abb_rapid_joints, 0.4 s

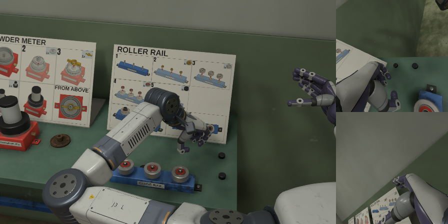R joints 32 19 -22 138 15 -54 99, 498 -32 1180, 38 92 4, 87 -38 31, 96, tips 15 -12 123, 21 106 124, 4 106 125, -13 107 122, -28 104 102. L joints 67 63 -56 110 94 -70 -15, 511 225 956, -1 0 -100, -52 85 0, 19, tips 17 -23 106, 17 -71 107, 6 -44 74, -10 -40 66, -21 -40 59. Torso joints 623. Base. Camera -279 346 1640, 82 -4 -57, -4 -100 2
T_ROB_R: MoveAbsJ [31.6,18.8,-22.0,138.4,15.5,-53.8,99.1], vmax, fine, tool0;
T_ROB_R: g_MoveTo 96.0;
T_ROB_R: Set_thumb [14.9,-12.0,123.1];
T_ROB_R: Set_index [21.1,105.6,124.2];
T_ROB_R: Set_middle [3.9,106.3,125.3];
T_ROB_R: Set_ring [-12.6,106.7,121.6];
T_ROB_R: Set_little [-28.1,104.4,102.2];
T_ROB_L: MoveAbsJ [66.8,62.5,-56.0,109.7,94.2,-70.3,-15.4], vmax, fine, tool0;
T_ROB_L: g_MoveTo 19.2;
T_ROB_L: Set_thumb [17.0,-23.2,106.4];
T_ROB_L: Set_index [16.8,-70.9,107.5];
T_ROB_L: Set_middle [6.4,-44.0,74.3];
T_ROB_L: Set_ring [-9.9,-40.0,66.4];
T_ROB_L: Set_little [-20.9,-39.5,59.2];
Set_torso [622.7];
Set_base [0.0,0.0,0.0];

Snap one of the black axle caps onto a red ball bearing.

T_ROB_R: MoveAbsJ [31.6,18.9,-22.0,138.4,15.5,-53.7,99.1], vmax, fine, tool0;
T_ROB_L: MoveAbsJ [67.9,49.2,-60.8,107.0,78.9,-68.5,1.1], vmax, fine, tool0;
T_ROB_L: g_MoveTo 19.8;
T_ROB_L: Set_thumb [16.9,-23.1,106.2];
T_ROB_L: Set_index [16.9,-71.1,107.5];
T_ROB_L: Set_middle [6.4,-44.1,74.3];
T_ROB_L: Set_ring [-10.0,-40.3,66.1];
T_ROB_L: Set_little [-20.7,-39.5,59.0];
Set_base [0.0,0.1,0.0];
